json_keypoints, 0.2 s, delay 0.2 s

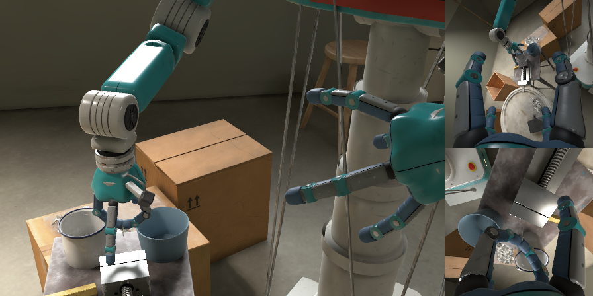R 396 -285 661, -1 0 -100, 51 -86 -1, 0, tips 0 -4 110, 80 0 120, 0 5 110, -80 0 120. L 437 99 943, -14 -84 -53, -99 16 0, 126, tips 0 73 123, 73 0 123, 0 -73 123, -73 0 123. Camera 847 253 1199, -70 -52 -49, -59 81 0
{"right": {"points": [397.3, -284.8, 781.4, 390.9, -276.0, 661.5, 401.1, -293.2, 661.4], "thumb": [0.0, -4.0, 110.3], "index": [79.7, 0.0, 119.9], "middle": [0.0, 5.1, 110.4], "ring": [-79.7, 0.0, 119.7]}, "left": {"points": [453.5, 200.3, 1005.8, 365.2, 111.2, 942.7, 509.4, 87.8, 942.9], "thumb": [0.0, 72.7, 123.1], "index": [72.8, 0.0, 123.1], "middle": [0.0, -72.8, 123.1], "ring": [-72.8, 0.0, 123.1]}}

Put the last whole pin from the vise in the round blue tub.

{"right": {"points": [314.3, -286.5, 776.2, 307.1, -278.7, 656.2, 319.2, -294.6, 656.1], "thumb": [0.0, -2.3, 108.3], "index": [79.0, 0.0, 120.3], "middle": [0.0, 0.1, 106.9], "ring": [-80.0, 0.0, 119.5]}, "left": {"points": [453.5, 200.4, 1005.7, 365.2, 111.2, 942.5, 509.5, 88.0, 942.8]}}
